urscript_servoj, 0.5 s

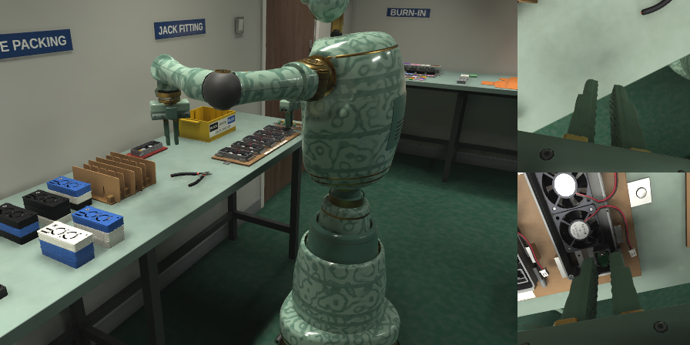R joints 81 75 -94 119 -131 89 22, 388 -365 51, 0 -2 -100, -5 -100 2, 13. L joints 110 75 -99 107 -123 110 -50, 442 410 193, 1 0 -100, -72 -70 -1, 13. Torso joints 302. Base. Camera -357 1397 607, 42 -82 -38, -89 -46 0
servoj([1.4168, 1.3163, -1.6432, 2.0707, -2.2905, 1.5524, 0.3876]) # right
rq_move(224) # right
servoj([1.9150, 1.3166, -1.7295, 1.8728, -2.1412, 1.9199, -0.8662]) # left
rq_move(224) # left
set_torso([0.302])
set_base([0.000, 0.000, 0.0000])

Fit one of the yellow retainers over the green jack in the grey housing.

servoj([1.3973, 1.5616, -1.5999, 2.0589, -2.2176, 1.3612, 0.2205]) # right
rq_move(215) # right
set_base([0.000, 0.000, -0.0004])
